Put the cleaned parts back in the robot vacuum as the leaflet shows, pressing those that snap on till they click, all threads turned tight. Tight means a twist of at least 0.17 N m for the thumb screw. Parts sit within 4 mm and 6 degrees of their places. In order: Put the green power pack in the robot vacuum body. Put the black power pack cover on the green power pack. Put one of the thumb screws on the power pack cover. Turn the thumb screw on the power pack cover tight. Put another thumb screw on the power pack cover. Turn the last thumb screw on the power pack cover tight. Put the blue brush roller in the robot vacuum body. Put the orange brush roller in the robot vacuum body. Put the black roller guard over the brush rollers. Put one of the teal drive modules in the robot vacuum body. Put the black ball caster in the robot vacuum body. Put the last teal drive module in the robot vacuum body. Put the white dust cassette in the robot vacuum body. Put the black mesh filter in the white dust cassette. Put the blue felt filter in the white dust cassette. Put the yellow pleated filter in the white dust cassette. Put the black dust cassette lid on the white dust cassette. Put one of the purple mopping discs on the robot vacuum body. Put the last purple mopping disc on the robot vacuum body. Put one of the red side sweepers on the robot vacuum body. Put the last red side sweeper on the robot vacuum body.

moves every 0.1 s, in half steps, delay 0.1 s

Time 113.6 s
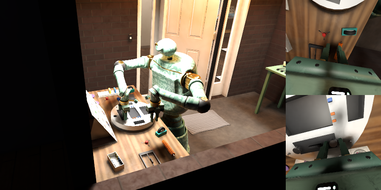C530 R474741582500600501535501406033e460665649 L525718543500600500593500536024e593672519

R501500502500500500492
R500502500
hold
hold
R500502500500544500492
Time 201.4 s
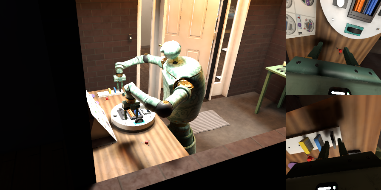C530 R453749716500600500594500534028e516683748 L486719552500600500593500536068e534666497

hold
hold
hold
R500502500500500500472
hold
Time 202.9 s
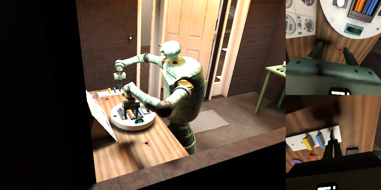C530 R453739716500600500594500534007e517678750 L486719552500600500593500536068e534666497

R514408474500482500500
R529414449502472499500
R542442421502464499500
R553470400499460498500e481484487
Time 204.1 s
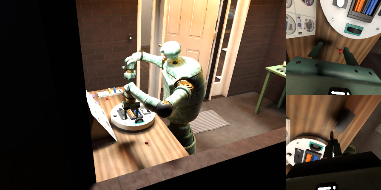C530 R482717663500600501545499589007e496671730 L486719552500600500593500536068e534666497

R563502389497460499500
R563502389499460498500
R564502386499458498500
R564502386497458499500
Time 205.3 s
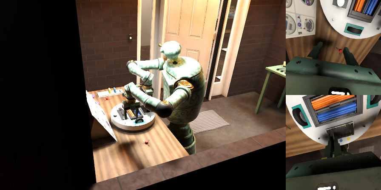C530 R515724605500600501465499594007e483673669 L486719552500600500593500536068e534666497

R502520499499498498500
hold
hold
hold
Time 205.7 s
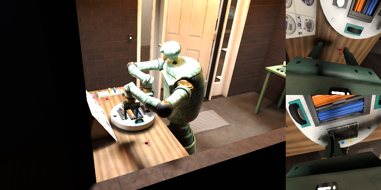C530 R516728604500600500464500593007e483675669 L486719552500600500593500536068e534666497

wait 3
R498510501
R499518503500502500500
R499520503
R501518502
R501518502
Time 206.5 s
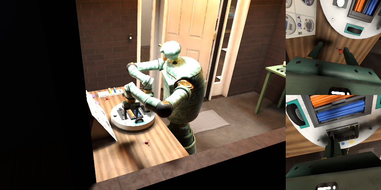C530 R515731605500600500465500593007e483677670 L486719552500600500593500536068e534666497

R501520502
hold
R502506499
R502502499
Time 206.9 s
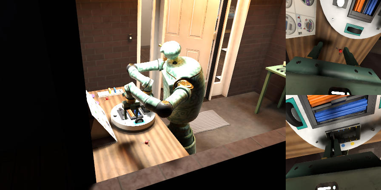C530 R515733605500600500465500594007e483679670 L486719552500600500593500536068e534666497

hold
R501504502
R501514502
R502524499
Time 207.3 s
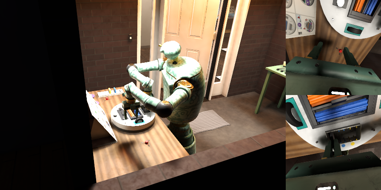C530 R515735605500600500464500593007e483679670 L486719552500600500593500536068e534666497

R502526499
R500522500
R501516502
R501510502
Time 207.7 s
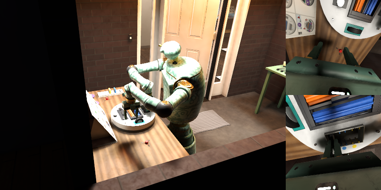C530 R515739605500600500464500593007e484682670 L486719552500600500593500536068e534666497

R500506500
hold
hold
R502502499500500500510
R502502499500500500509
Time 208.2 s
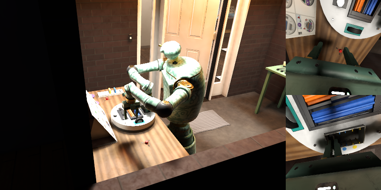C530 R515739605500600500465500593012e484682670 L486719552500600500593500536068e534666497

hold
R501502502
hold
hold
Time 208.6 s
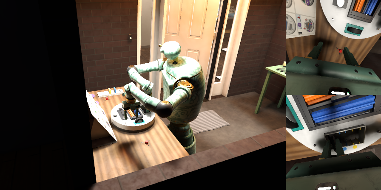C530 R515740605500600500465500593016e484682670 L486719552500600500593500536068e534666497

hold
R500476500500500500512
R498450505
R481442531500508500500
R461446558500516500500
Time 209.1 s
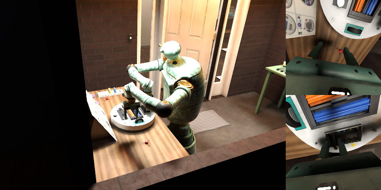C530 R514732606500600500465500594028e483677673 L486719552500600500593500536068e534666497

R442466584500526500500e495484602
R434488599500536500500
R429502608500540500500
R429504608502540499500
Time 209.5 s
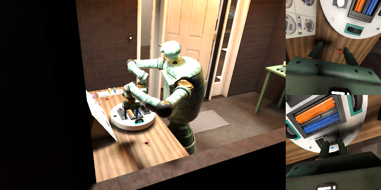C530 R502726624500600499486501599028e483675698 L486719552500600500593500536068e534666497

R429504608503542501500
R429504608503542501500
R429504608503542501500
R427504609502542499500
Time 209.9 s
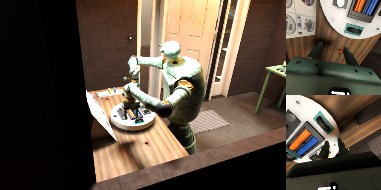C530 R486726647500600500517500599028e491675722 L486719552500600500593500536068e534666497

R427504607500540500500
R427506609501540502500
R429506608503542501500
R429504608503542501500
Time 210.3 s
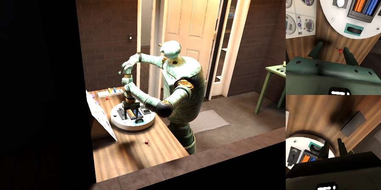C530 R470727669500600499545500589028e502674736 L486719552500600500593500536068e534666497

R427504609501540502500
R427504609501540502500
R429506608503542501500
R430510606503542501500
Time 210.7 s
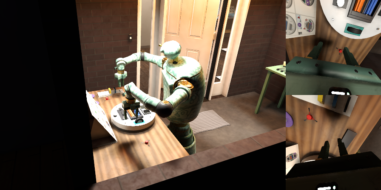C530 R455727692500600499570500572028e507674742 L486719552500600500593500536068e534666497

R438530595501540502500
R449550579501540502500
R467564553503538501500
R482566528503534501500
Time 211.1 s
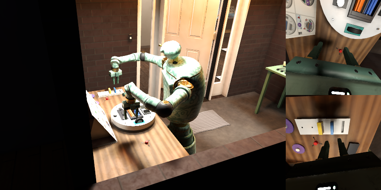C530 R442734710500600499588500548028e507677742 L486719552500600500593500536068e534666497

R492556511501524502500
R497538504
R501520502
hold
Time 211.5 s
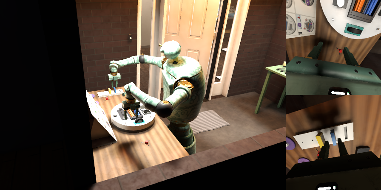C530 R441744712500600500594500535028e507681741 L486719552500600500593500536068e534666497

R502502499500502500500
R502502499
R502502499500500500500
hold
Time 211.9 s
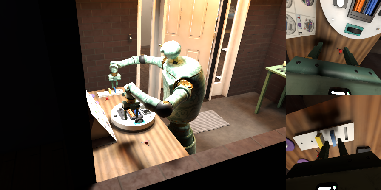C530 R441744712500600500594500535028e507681741 L486719552500600500593500536068e534666497

hold
R500514500
R502526499
R502530499
R502526499
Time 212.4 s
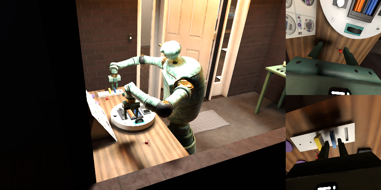C530 R441748712500600500594500535028e507683740 L486719552500600500593500536068e534666497

R502516499
hold
hold
R500500500500500500472
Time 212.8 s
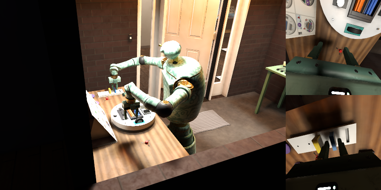C530 R441750712500600500594500535028e507684740 L486719552500600500593500536068e534666497

hold
hold
hold
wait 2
R501486502
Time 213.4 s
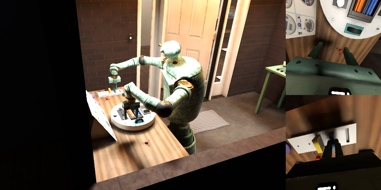C530 R441750712500600500594500535011e507684740 L486719552500600500593500536068e534666497

R501470502
R502452499
R502436499
R504418498500498500500
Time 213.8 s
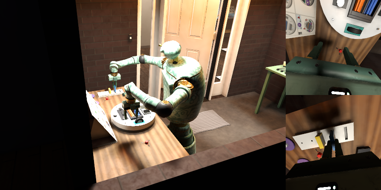C530 R441740712500600500594500535011e507680741 L486719552500600500593500536068e534666497

R507408492500492500500
R522408467502480499500
R541418441501466497500
R558446416499460498500
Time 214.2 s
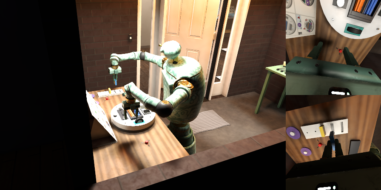C530 R445721705499600501588500548011e508671743 L486719552500600500593500536068e534666497

R569476402499458498500
R574494395499456498500
R577500391499454498500
R577502391499456498500
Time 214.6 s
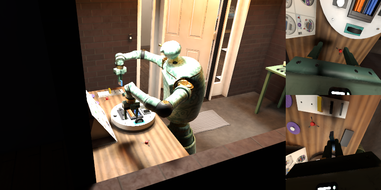C530 R461717684500600501568500573011e505670741 L486719552500600500593500536068e534666497

R577504391499456498500
R577504391497456499500
R575502392497456499500e453496442
R575502392499456498500
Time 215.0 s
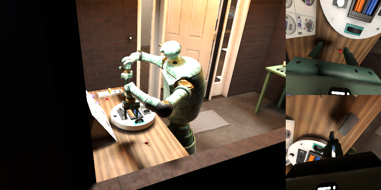C530 R477717662499600500541500591011e497670731 L486719552500600500593500536068e534666497

R577502391499456498500
R577502391497456499500
R579502390497456499500
R578502388499456498500
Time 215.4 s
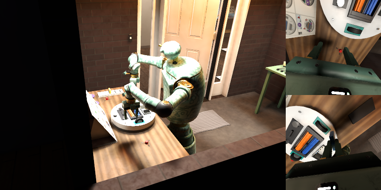C530 R493717639499600501510499599011e486670711 L486719552500600500593500536068e534666497

R577504391499456498500
R572508398497456499500
R565516408497456499500
R549532431497462499500
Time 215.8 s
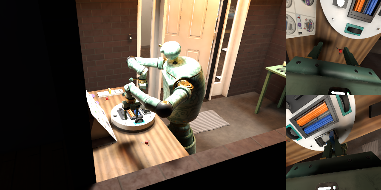C530 R508719618500600501478499598011e482669685 L486719552500600500593500536068e534666497

R534546455497470499500
R517544479497482499500
R506534493
R504520498
